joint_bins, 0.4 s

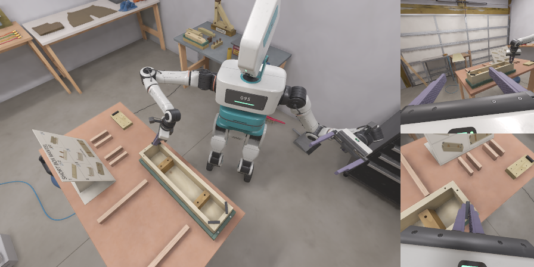R joints 111 73 -113 127 -113 101 122, 394 -429 142, 17 -48 -86, -94 -34 0, 10. L joints -6 37 64 119 -60 90 -35, 351 373 340, 67 -74 -7, -74 -68 1, 128. Torso joints 360. Base. Camera 857 21 1015, -55 -21 -81, -32 95 -2

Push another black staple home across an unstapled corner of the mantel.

129 128 129 130 128 131 129 52 128 127 128 128 128 129 127 255 129 128 128 128
